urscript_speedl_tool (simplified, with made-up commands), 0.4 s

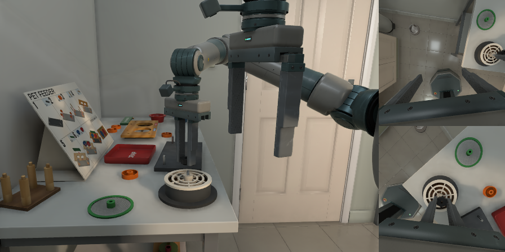R -6 262 733, 0 100 0, -72 0 69, 30. L 110 118 445, 0 100 0, -34 0 94, 128. Camera 366, 0 22 97, 100 -1 0

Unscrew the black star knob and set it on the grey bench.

right: speedl(in_tool([0.019, 0.139, -0.017, -0.02, -0.01, 0.66]), a=5)
right: rq_move(255)
left: speedl(in_tool([0.000, 0.000, 0.000, 0.00, 0.00, 0.00]), a=5)
left: rq_move(0)
